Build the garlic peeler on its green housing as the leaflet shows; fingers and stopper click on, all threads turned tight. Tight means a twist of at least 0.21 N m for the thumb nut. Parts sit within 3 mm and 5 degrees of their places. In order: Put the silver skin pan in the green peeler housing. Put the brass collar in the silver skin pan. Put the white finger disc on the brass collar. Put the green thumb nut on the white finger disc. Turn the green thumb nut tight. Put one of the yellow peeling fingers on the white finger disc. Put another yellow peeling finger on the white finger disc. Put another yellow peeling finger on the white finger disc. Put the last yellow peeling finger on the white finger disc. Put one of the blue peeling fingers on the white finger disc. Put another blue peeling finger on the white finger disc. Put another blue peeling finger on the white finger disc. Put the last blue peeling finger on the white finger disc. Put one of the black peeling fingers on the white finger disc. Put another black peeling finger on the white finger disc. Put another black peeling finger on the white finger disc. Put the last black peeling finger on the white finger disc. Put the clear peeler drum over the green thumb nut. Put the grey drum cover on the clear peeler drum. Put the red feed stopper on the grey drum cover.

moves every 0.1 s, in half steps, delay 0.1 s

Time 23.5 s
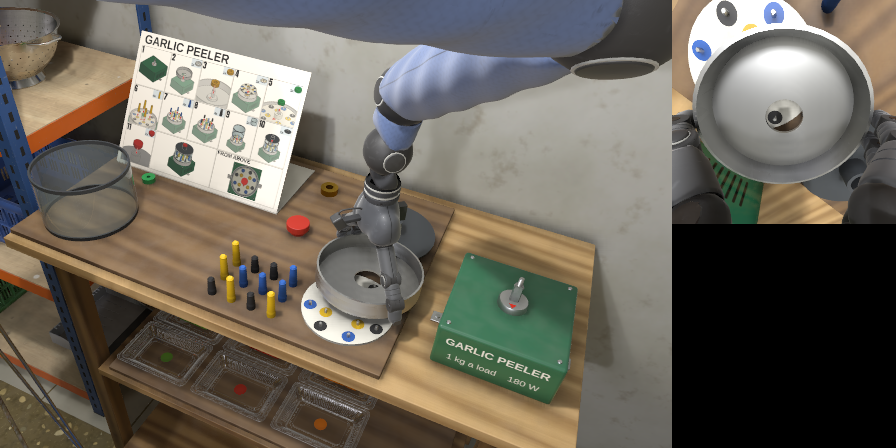C540 R528679432500600500467500594152t500387662i515612663m485611664e550526348

Rt500501501m500499501
Rt500506504i500493504m500494503
Rt500513507i500487506m500488506
Rt500519510i500484508m500484508
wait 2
R498482499
R501460498
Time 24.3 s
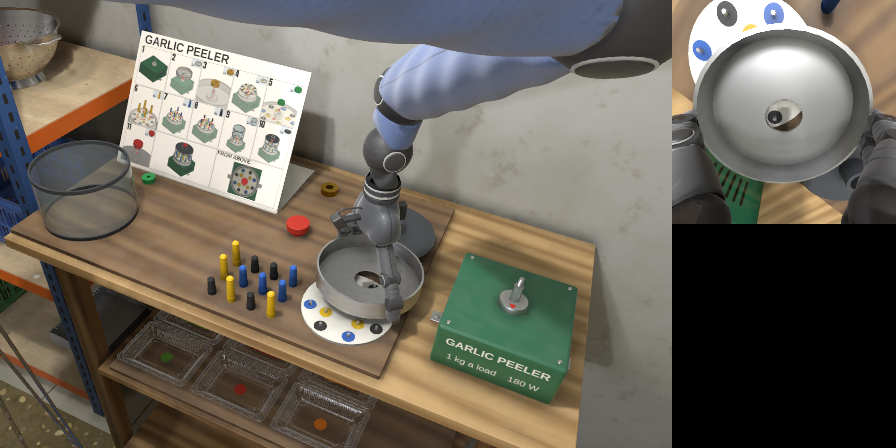C540 R528678432500600500467500594152t500391665i515608666m485608666e550526348

R515434492
R534418484i500487506m500485507e509450466
R555418477t500509504i500491504m500492504e509442457
R570424471t500520508i500481509m500482509
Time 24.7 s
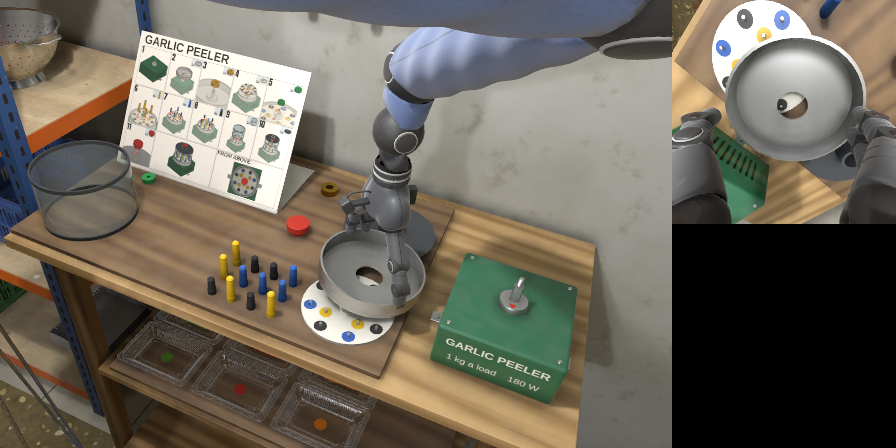C540 R532666429500600501467499594152t500407674i515595673m485595673e552518342

R569440469t500491497i500485504m500486504
R539466482t500490497i500490502m500490502
Rt500492498m500498499
Rt500506501i500497499m500497499
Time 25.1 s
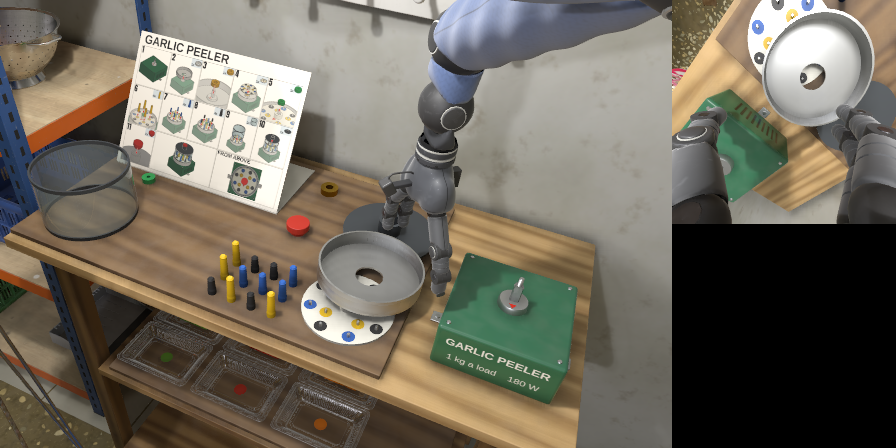C540 R545655424500600501466499594149t500407675i515578679m485579679e553510332

R497496501500500500500t500510502i500496500m500496500
Rt500508501i500495500m500496500
Rt500507500i500495500m500495500
Rt500506500i500495500
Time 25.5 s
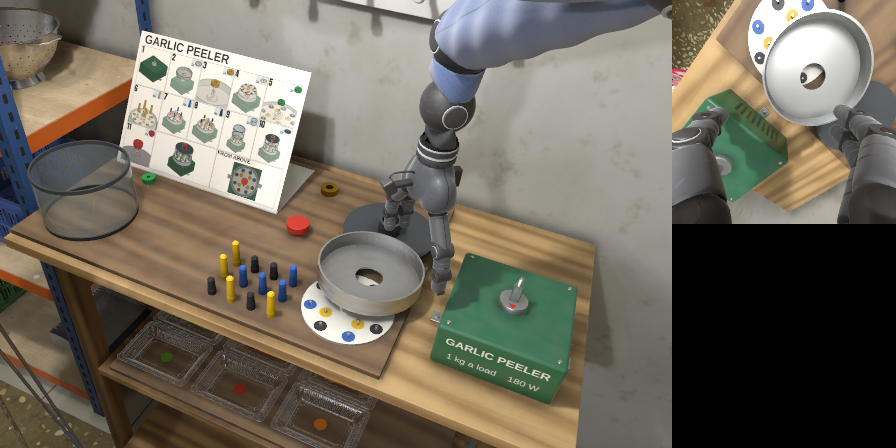C540 R545655424499600501467499594138t500414677i515575678m485576678e553510332

Rt500505500i500495500m500495500
Rt500505500i500495500m500495500
Rt500505500i500495500m500495500
Rt500505500i500495500m500495500
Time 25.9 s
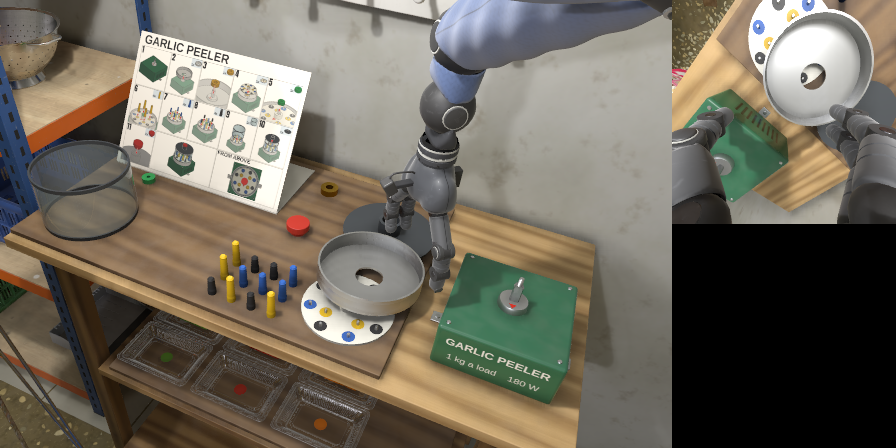C540 R545655424499600501467499594126t500421677i515569678m485570678e553510332

Rt500505500i500495500m500495500
Rt500505500i500495500m500495500
Rt500505500i500495500m500495500
Rt500505500i500495500m500495500
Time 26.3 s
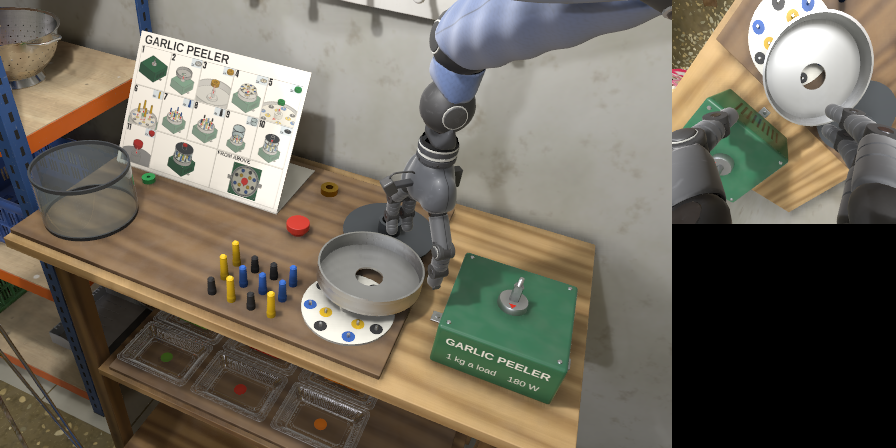C540 R545655424499600501467499594113t500428677i515563678m485564678e553510332

Rt500505500i500495500m500495500
Rt500505500i500495500m500495500
Rt500505500i500495500m500495500
Rt500505500i500495500m500495500
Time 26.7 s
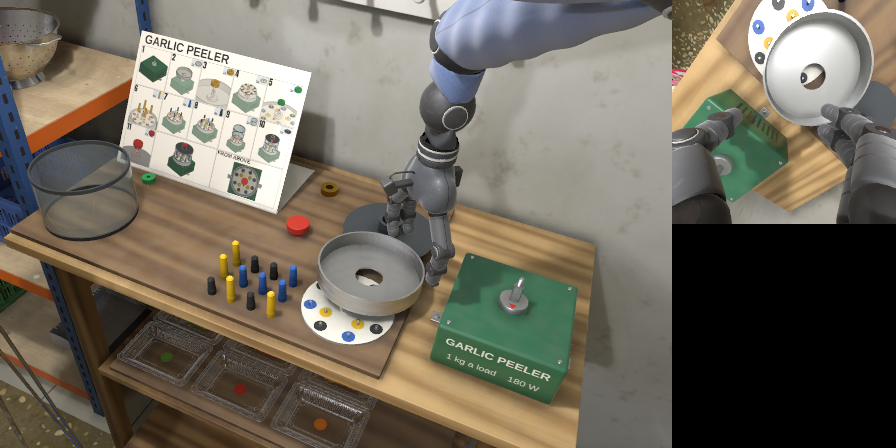C540 R545655424499600501467499594102t500434677i515557678m485559678e553510332

Rt500505500i500495500m500495500
Rt500505500i500495500m500495500
Rt500505500i500495500m500495500
Rt500504500i500495500m500495500
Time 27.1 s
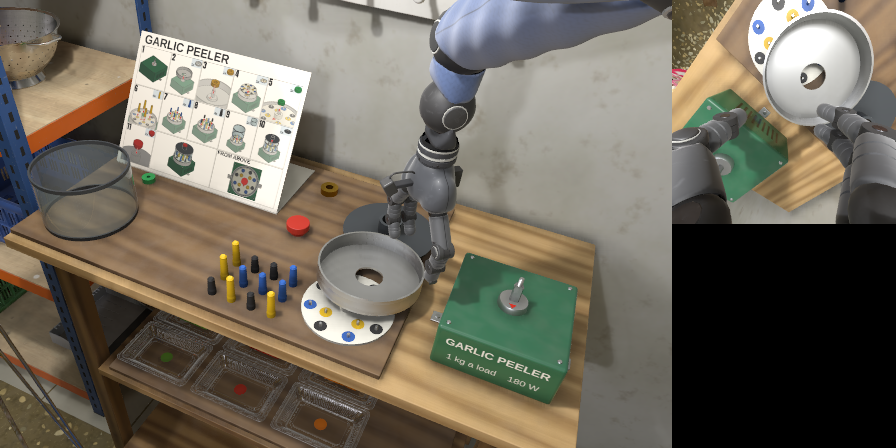C540 R545655424499600501467499594090t500440677i515552678m485553678e553510332

Rt500504500i500495500m500495500
Rt500504500i500495500m500495500
Rt500505500i500495500m500495500
Rt500505500i500495500m500495500
Rt500505500i500495500m500495500
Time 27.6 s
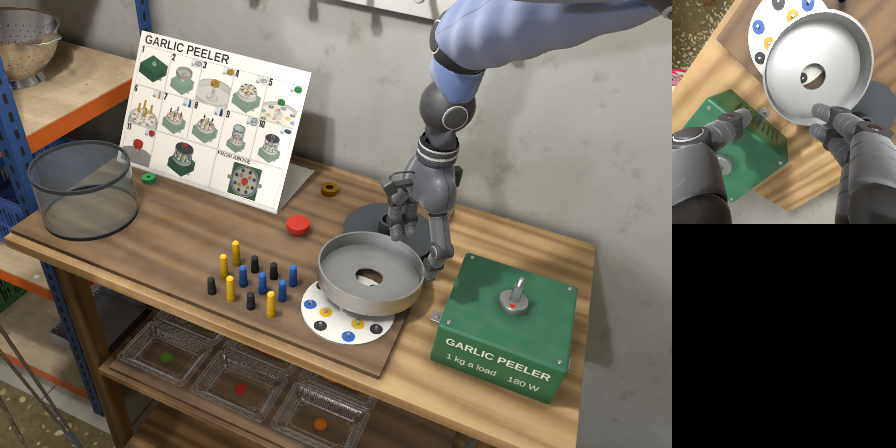C540 R545655424499600501467499594077t500446677i515545678m485546678e553510332

Rt500505500i500495500m500495500
Rt500505500i500495500m500495500
Rt500505500i500495500m500495500
Rt500505500i500495500m500495500
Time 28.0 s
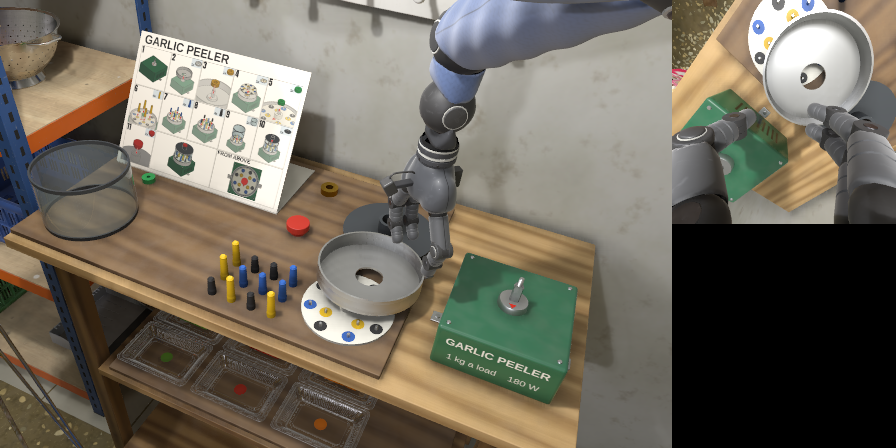C540 R545655424499600501467499594066t500452677i515539678m485541678e553510332

Rt500505500i500495500m500495500
Rt500505500i500495500m500495500
Rt500505500i500495500m500495500
Rt500505500i500495500m500495500
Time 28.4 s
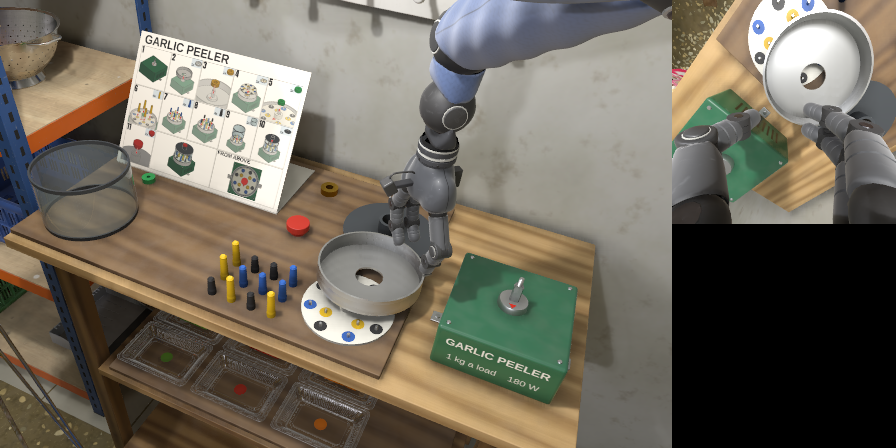C540 R545655424499600501467499594054t500458677i515534678m485535678e553510332

Rt500505500i500495500m500495500
Rt500505500i500495500m500495500
Rt500505500i500495500m500495500
Rt500505500i500495500m500495500
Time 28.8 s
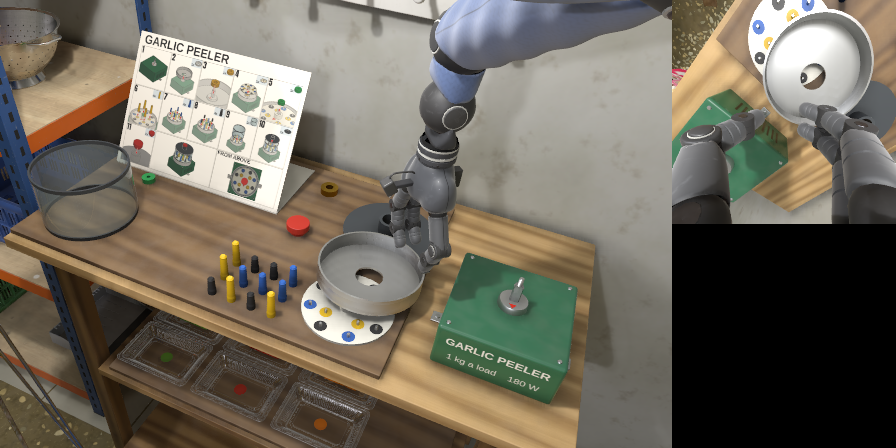C540 R545655424499600501467499594043t500463677i515528678m485529678e553510332

Rt500505500i500495500m500495500
Rt500505500i500495500m500495500
Rt500505500i500495500m500495500
Rt500505500i500495500m500495500
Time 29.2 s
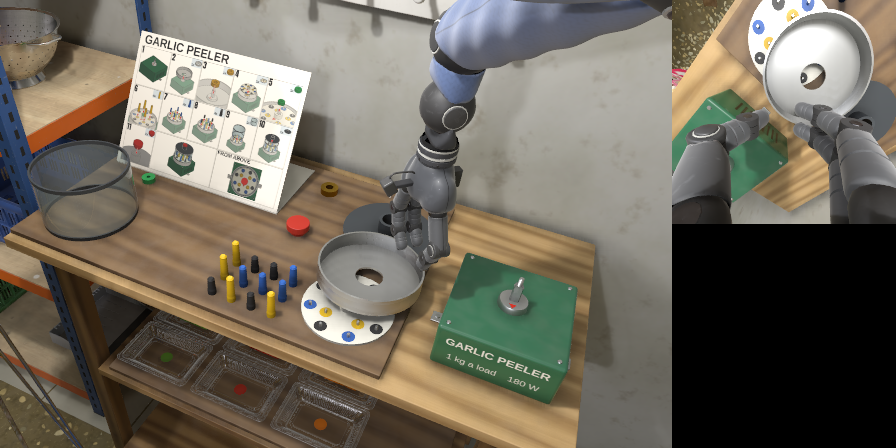C540 R545655424499600501467499594031t500469677i515522678m485524678e553510332

Rt500505500i500495500m500495500
Rt500505500i500495500m500495500
Rt500505500i500495500m500495500
Rt500505500i500495500m500495500
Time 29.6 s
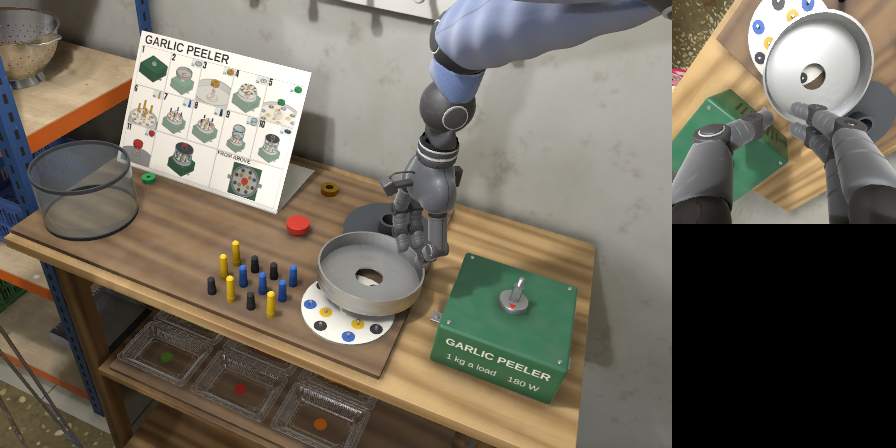C540 R545655424499600501467499594019t500475677i515517678m485518678e553510332

Rt500505500i500495500m500495500
Rt500505500i500495500m500495500
Rt500505500i500495500m500495500
Rt500505500i500496500m500495500
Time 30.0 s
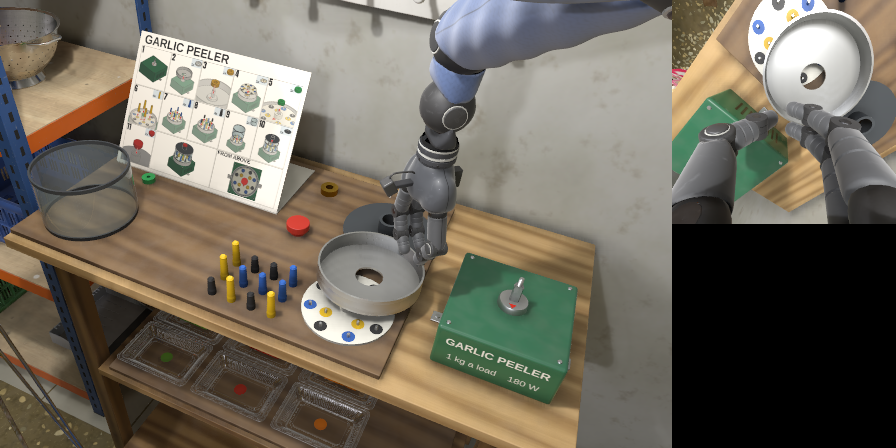C540 R545655424499600501467499594008t500481677i515511678m485512678e553510332

Rt500494500i500512500m500511500
Rt500486500i500522500m500517500
Rt500479500i500529500m500525500
Rt500475500i500529500m500526500
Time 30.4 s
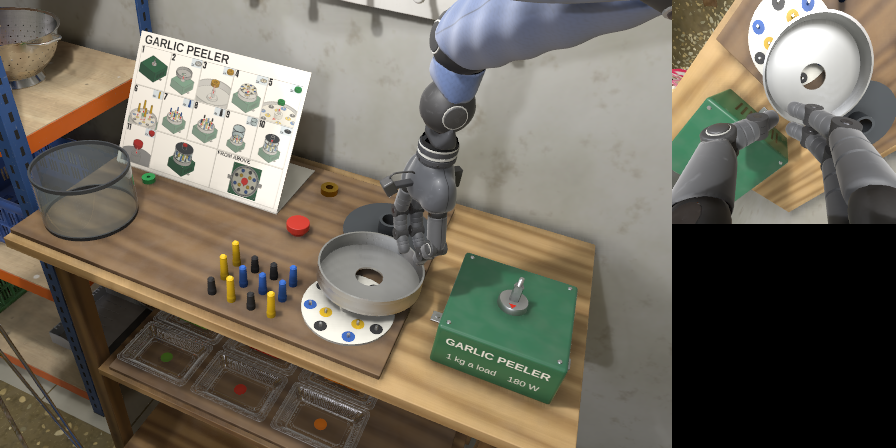C540 R545655424499600501467499594016t500479677i515517678m485517678e553510332

Rt500471500i500522501m500530500
Rt500471500i500527500m500524501
Rt500470500i500528500m500529501
Rt500472499i500532499m500531499
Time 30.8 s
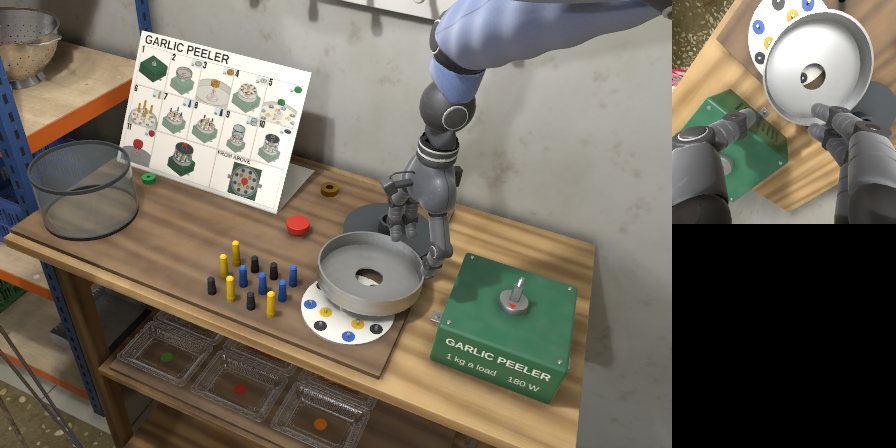C540 R545655424499600501467499594080t500446677i515549679m485549679e553510332

Rt500473499i500525500m500527499
Rt500473495i500529495m500530494
R496496500t500478494i500528490m500529490
R492492502t500475485i500529484m500530484
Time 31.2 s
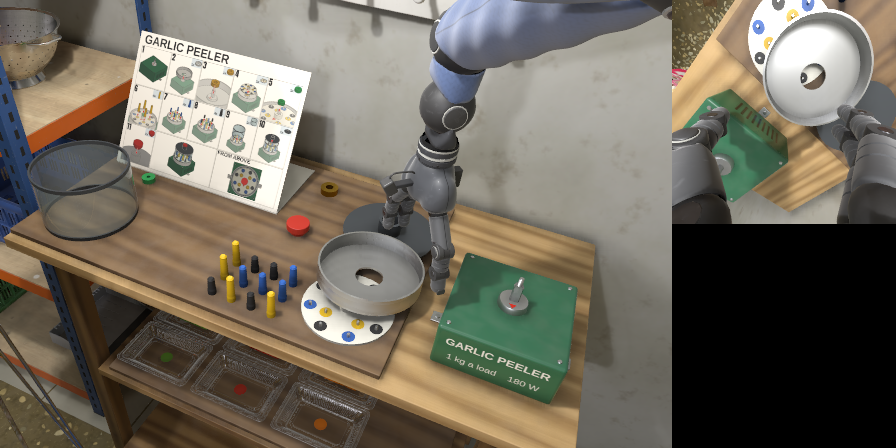C540 R545655424499600501467499594151t500411676i515585678m485584678e553510332

R485486508497500501500t500477483i500524485m500525485
R469498515i500516489
R455518526496500503500
R446538530495500502500
